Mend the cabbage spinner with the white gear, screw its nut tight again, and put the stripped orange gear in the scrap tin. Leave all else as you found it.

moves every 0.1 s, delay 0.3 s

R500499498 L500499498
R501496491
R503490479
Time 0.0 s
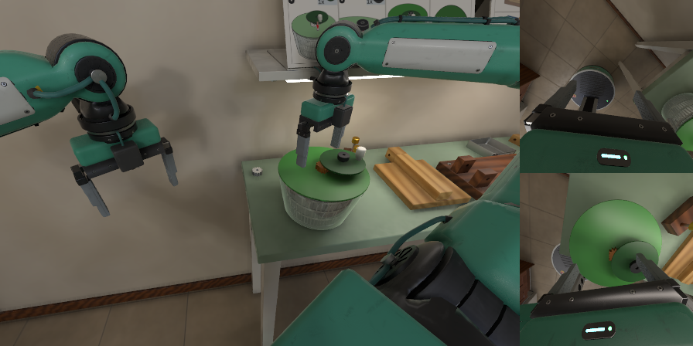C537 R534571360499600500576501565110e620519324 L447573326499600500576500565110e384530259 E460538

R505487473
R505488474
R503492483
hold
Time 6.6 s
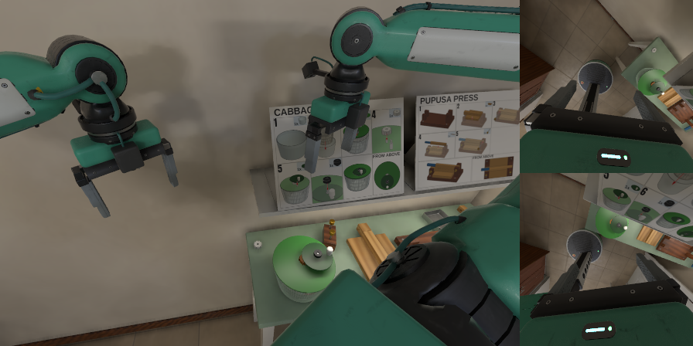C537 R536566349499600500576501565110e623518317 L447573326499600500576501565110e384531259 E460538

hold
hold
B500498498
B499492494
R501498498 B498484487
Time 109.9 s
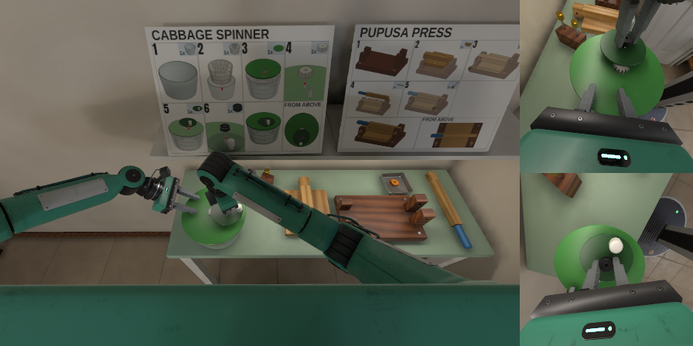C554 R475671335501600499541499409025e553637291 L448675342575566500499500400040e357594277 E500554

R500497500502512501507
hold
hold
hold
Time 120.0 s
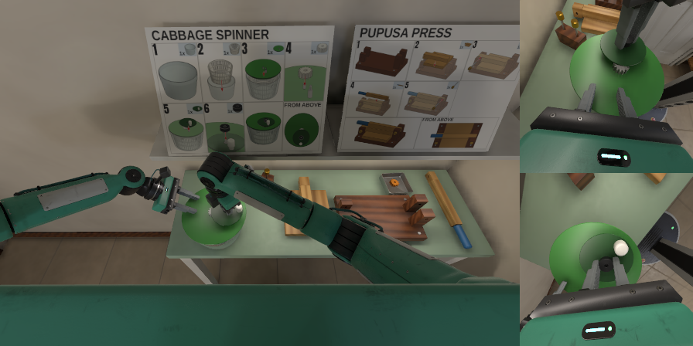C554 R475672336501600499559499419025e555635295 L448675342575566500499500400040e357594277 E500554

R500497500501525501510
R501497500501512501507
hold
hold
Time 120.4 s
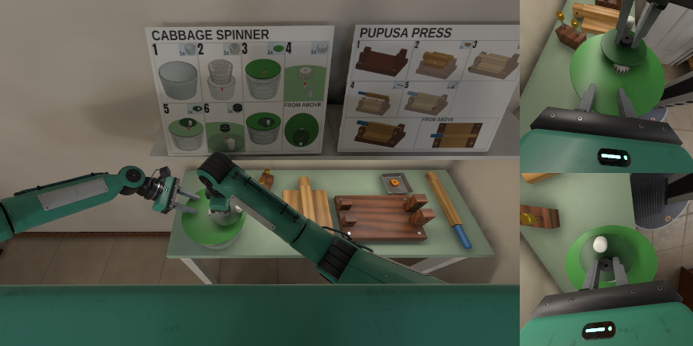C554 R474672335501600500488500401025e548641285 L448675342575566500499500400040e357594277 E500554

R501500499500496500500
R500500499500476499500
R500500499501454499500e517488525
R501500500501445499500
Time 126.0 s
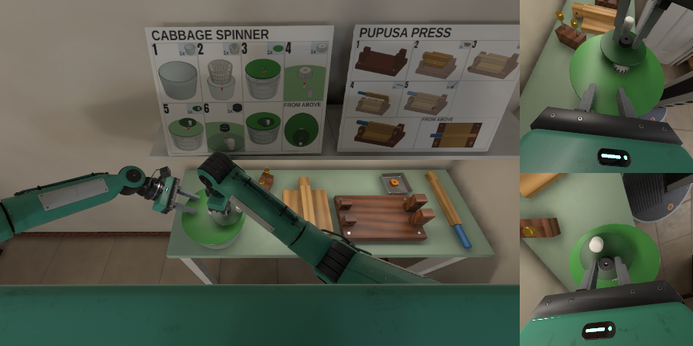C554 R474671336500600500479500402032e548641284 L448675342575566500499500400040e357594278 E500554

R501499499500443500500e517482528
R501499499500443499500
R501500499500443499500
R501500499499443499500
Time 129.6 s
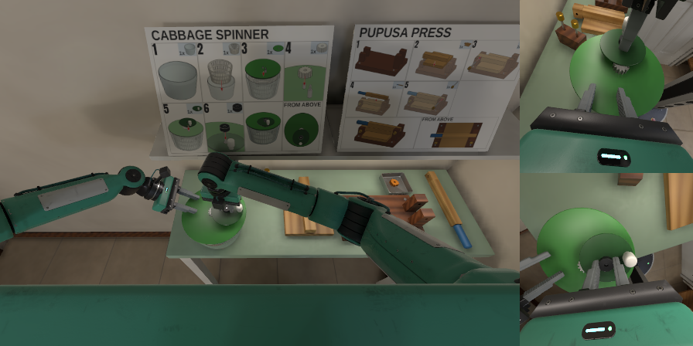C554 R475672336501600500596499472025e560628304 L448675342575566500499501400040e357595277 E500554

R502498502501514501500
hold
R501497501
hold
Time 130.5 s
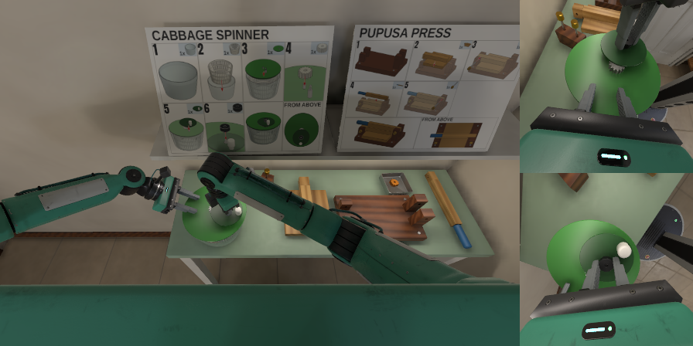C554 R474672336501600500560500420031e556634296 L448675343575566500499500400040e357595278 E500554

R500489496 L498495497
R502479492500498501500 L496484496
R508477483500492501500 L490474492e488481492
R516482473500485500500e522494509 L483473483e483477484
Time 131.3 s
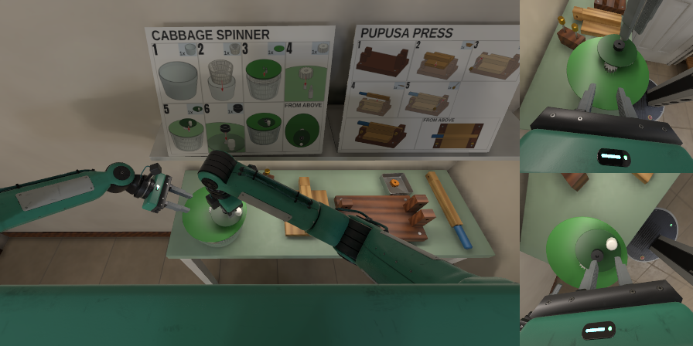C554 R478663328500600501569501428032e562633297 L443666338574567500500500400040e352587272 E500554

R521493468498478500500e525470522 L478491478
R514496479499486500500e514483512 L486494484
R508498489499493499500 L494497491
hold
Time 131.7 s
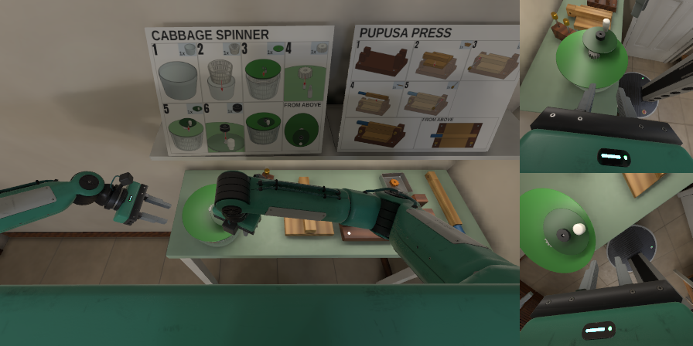C554 R489658311500600502593501462032e579621309 L430661326574567500500501400040e344577259 E500554

hold
L501499500
hold
hold
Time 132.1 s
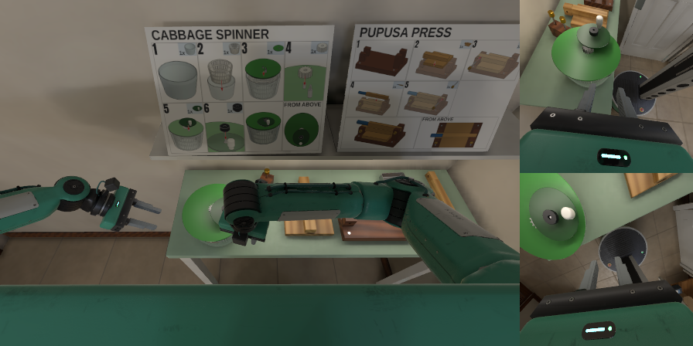C554 R492656306501600501597500475032e583617312 L426659322574567500499500400040e342574255 E500554

R501500498
R501500498
hold
hold
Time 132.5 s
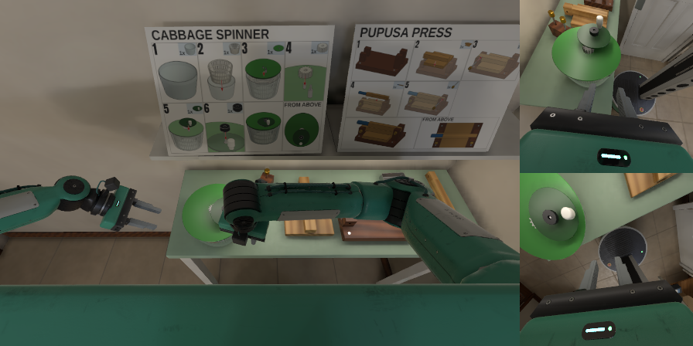C554 R492656306501600500597499475032e583617312 L426659322574567500499500400040e342574255 E500554

hold
hold
hold
hold
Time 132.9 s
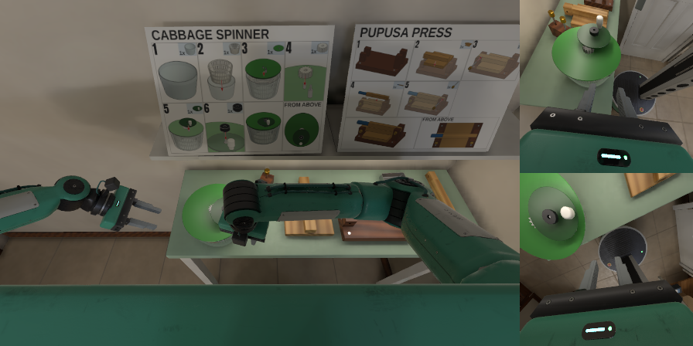C554 R492657306501600500597499475032e583617312 L426659322574567500499500400040e342574255 E500554

hold
hold
hold
hold
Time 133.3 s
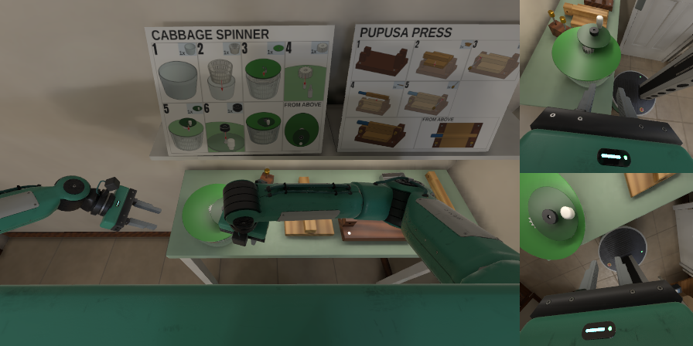C554 R492657306501600500597499475032e583617312 L426659322574567500499500400040e342574255 E500554

done
